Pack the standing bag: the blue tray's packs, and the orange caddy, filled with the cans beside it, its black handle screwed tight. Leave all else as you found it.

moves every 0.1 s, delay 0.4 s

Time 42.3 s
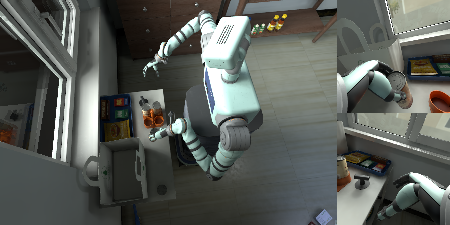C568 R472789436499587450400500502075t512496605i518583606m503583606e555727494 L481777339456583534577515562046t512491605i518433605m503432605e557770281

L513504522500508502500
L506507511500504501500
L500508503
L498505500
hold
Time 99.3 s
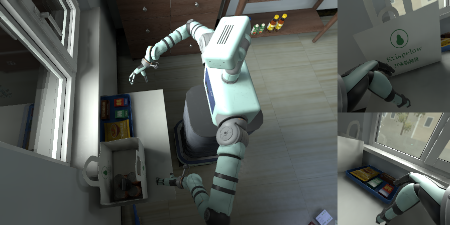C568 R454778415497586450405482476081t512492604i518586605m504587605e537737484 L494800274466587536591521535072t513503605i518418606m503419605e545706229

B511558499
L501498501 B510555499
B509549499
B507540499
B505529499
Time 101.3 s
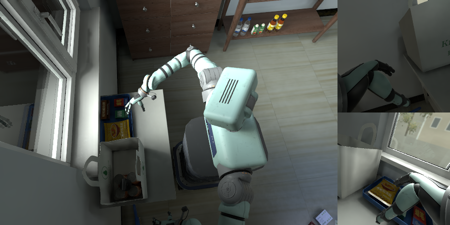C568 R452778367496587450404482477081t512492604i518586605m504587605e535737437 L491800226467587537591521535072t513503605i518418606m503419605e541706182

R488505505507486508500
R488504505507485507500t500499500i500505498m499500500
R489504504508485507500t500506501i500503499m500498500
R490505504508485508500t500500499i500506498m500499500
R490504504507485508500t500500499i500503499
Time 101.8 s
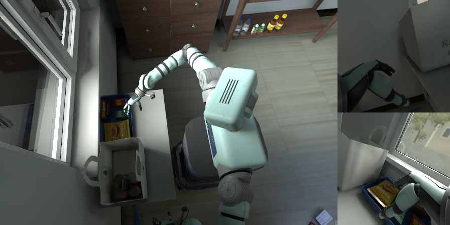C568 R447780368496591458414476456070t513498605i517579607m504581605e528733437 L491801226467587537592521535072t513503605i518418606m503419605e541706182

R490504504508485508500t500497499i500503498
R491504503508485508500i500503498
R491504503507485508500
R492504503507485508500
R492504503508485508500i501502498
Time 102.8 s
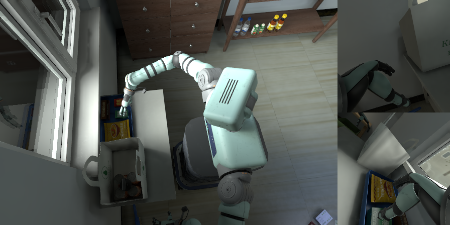C568 R435787372485597481462476410070t513498604i518580606m503580605e515738428 L491800226467587537591521535072t513503605i518418606m503419605e541706182

R489505504507485508500
R489505504507485508500
R489505504507487507500
R489505505506490506500
R490506504505492505500
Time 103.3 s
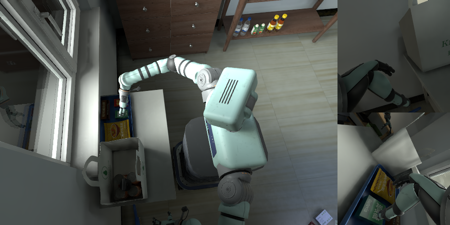C568 R429790375475596489493486401070t513498604i518581605m503580605e508739422 L491801226467587537591521535072t513503605i518418606m503419605e541706182

R494508502
R499510501
R501506500
hold
hold
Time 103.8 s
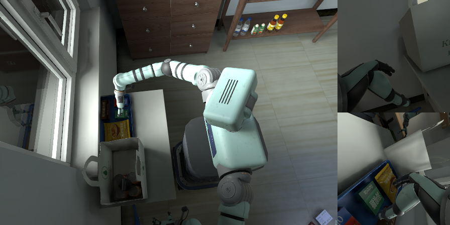C568 R423795377468594492511496401070t513498604i518581605m503580605e502739416 L491801226467587537592521535072t513503605i518418606m503419605e541706182

hold
hold
hold
R500498500
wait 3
R500506500
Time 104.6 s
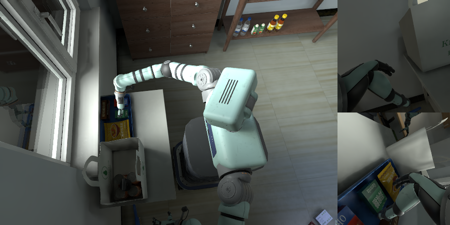C568 R423796377468594493511496401070t513498604i518581605m503580605e502740415 L491801226467587537591521535072t513503605i518418606m503419605e541706182

R500513500
R500518500
R500520500
R501519500
R501517500
R501513501
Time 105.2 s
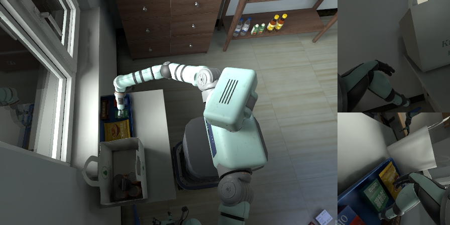C568 R423801377468594493511496401070t513498604i518581605m503580605e501742412 L491801226467587537592521535072t513503605i518418606m503419605e541706182

R501508501
R501503500
hold
hold
hold
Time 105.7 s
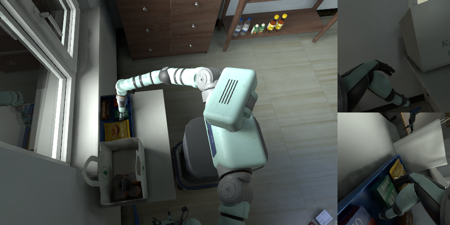C568 R422811377468594492511496401070t513498604i518581605m503580605e499745407 L491801226467587537592521535072t513503605i518418606m503419605e541706182

hold
hold
Rt500507500i500494500m500495500
Rt500513500i500488500m500489500
Rt500513500i500487500m500488500
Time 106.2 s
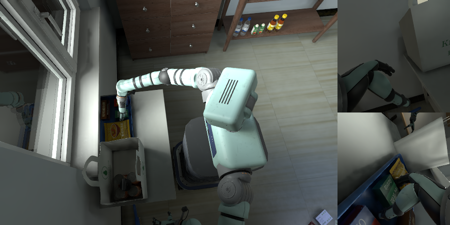C568 R422811377468594493511496401070t513498604i518581605m503580605e499745406 L491801226467587537591521535072t513503605i518418606m503419605e541706182

Rt500504500i500498500m500499500
Rt500507500i500496500m500498500
Rt500504500m500496500
Rm500497500
Rt500506500i500495500m500496500
R500493500t500507500i500495500
R500483500
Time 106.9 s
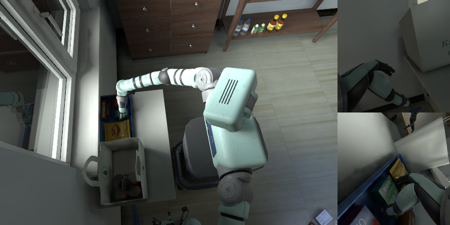C568 R422811377468594493511496401049t513509604i518570605m503572605e499745406 L491801226467587537592521535072t513503605i518418606m503419605e541706182

R501474500t500507499i500496499m500496499
R502468500501500500500i500496499
R502463493502501499500t500507499i500495499m500496499
R502458482503501498500t500506500i500496500
R503456473504501498500t500504500i500497500
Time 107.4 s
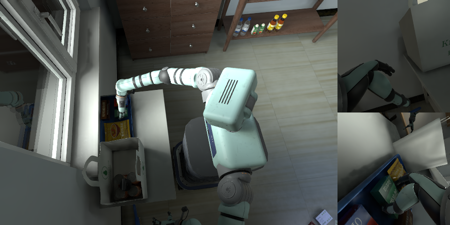C568 R422807377468594493511496401044t513512605i518567605m503569606e500743410 L491801226467587537592521535072t513503605i518418606m503419605e541706182

R505457467505501498500t500503500i500498500m500498500
R505458464505502497500t500503500
R505458463505502497500t500503500i500499500
R506458463506502497500t500502500
R507459463506502497500
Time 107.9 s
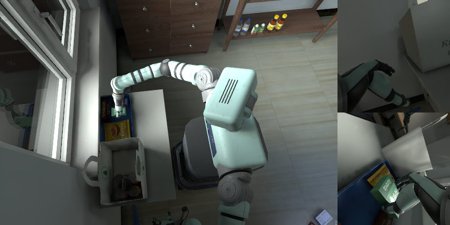C568 R423786368470595500509503400042t513512605i518566605m503567605e499735417 L491801226466587537591521535072t513503605i518418606m503419605e541706182

R507460462507502497500t500504500i500498500
R507461460508502496500t500505500i500497500
R507464458508503496500t500506500
R507469455508503496500
R507475451508503496500
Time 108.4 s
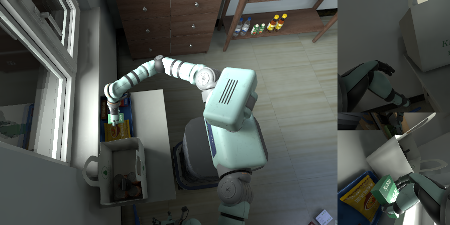C568 R426764348475596513505514401044t513511605i518566605m503568605e487723411 L491801226466587537591521535072t513503605i518418606m503419605e541706182

R507482448508502497500t500503500i500498500
R506489448507502497500i500499500
R505495450506502497500
R505500456506502498500t500502500
R504504464505502499500
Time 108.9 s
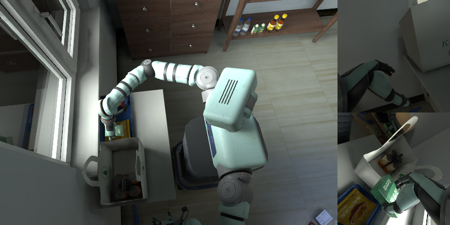C568 R430748323483594530502530405043t513512605i518566605m503568605e474709388 L491801225467587537591521535072t513503605i518418606m503419605e541706182

R503507477t500503499i500498500
R502510492500500500500t500508499i500496500m500497500
R501509501i500495500
R501504502
Rt500505499i500497499
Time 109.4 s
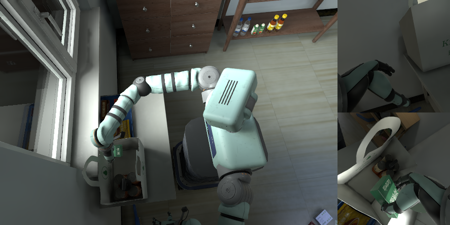C568 R432748299489590542500542409044t513511605i518566605m503568605e471705364 L491801225467587537591521535072t513503605i518418606m503419605e541706182

hold
Rt500503500i500498500
Ri500499500
Rt500503500
Rt500503500m500498500
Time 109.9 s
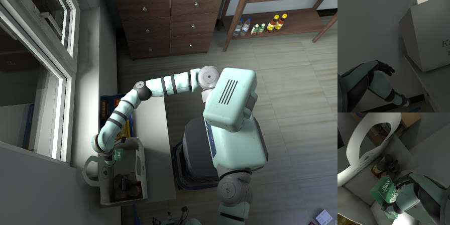C568 R432751298489590542500542409042t513512604i518565605m503567606e472706363 L491801226467587537592521535072t513503605i518418606m503419605e541706182

R501506501
R501518501
R501532502i500499500
R501543501t500503500m500498499
R501550502
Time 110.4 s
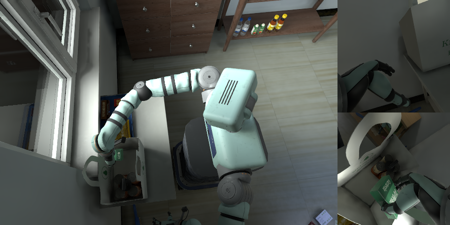C568 R432751298489590541500542409043t512511605i518566605m503567606e472707363 L491801225466587537591521535072t513503605i518418606m503419605e541706182

R501552501500500501500
R501551501t500506500i500497500
R501551502t501508499i500496499m500497499
R501548502
R501544501t500506500i500497500m500497500
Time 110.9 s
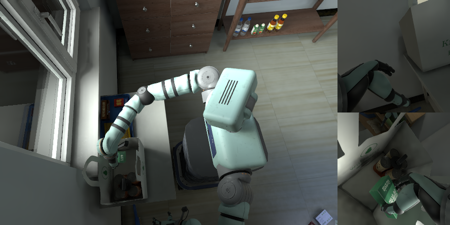C568 R432774298489590542500542409044t512510605i518566605m503567605e475720360 L491801225467587537592521535072t513503605i518418606m503419605e541706182

R502536501t500504500i500498500m500498500
R502527501t500503500i500498500
R501519500i500498500
R501513500t500503500
R501507501t500503500i500499500
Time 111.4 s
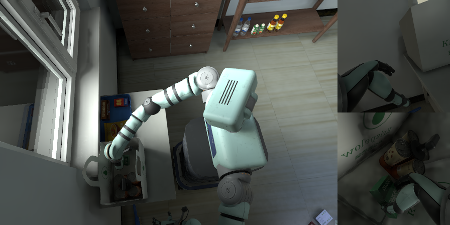C568 R432801298489590542500542409042t513512605i518566605m503567605e482731351 L491801225467587537591521535072t513503605i518418606m503419605e541706182

R501501501500500501500
Rt500503500
R502498502
Rt500507499i500497500
Rt500508499i500496500m500497500
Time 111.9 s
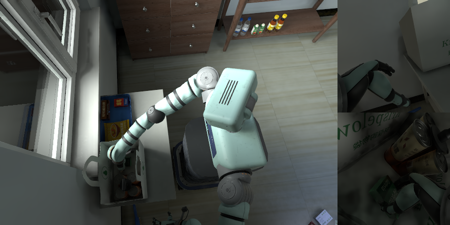C568 R432810298488590542500542409043t513511605i518566605m503567605e486732344 L491801225466587537591521535072t513503605i518418606m503419605e541706182

hold
Rt500505500
Rt500504500i500498500m500498500
R502498503t500503500
Rm500499500
